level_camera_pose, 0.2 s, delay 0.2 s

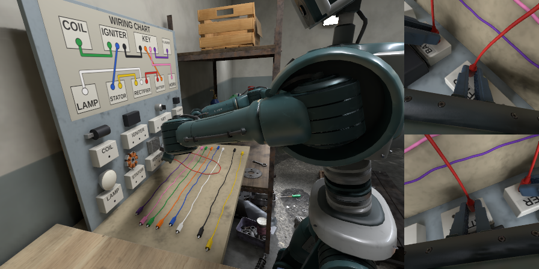R -162 401 983, -58 82 2, -30 -19 -93, 13. L -199 403 881, -40 66 63, -24 59 -77, 11. Base. Camera 471, -2 32 95, 100 6 0
R459600496442582502470481407013 L450601470460566563476559423011 B500500500

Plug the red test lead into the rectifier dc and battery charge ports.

R458600496440580503470481407000 L449601470458566563476559422000 B501500500
